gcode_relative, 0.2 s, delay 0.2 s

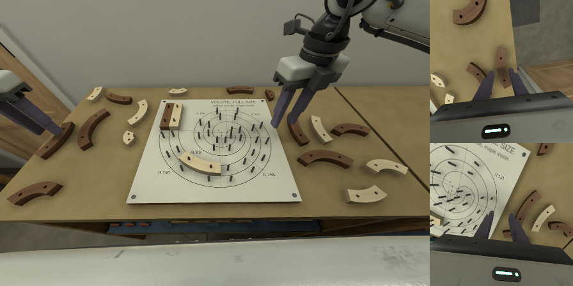R 433 -208 79, -1 0 -100, 24 -97 0, 44. L 446 481 53, 0 0 -100, 6 100 0, 44. Base. Head -2 53. Camera 144 -3 366, 60 -2 -80, -4 -100 0

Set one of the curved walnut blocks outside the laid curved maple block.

T1 G91 G1 X10.0 Y-22.9 Z-12.0 A0.1 B0.3 C-5.3 S43.5
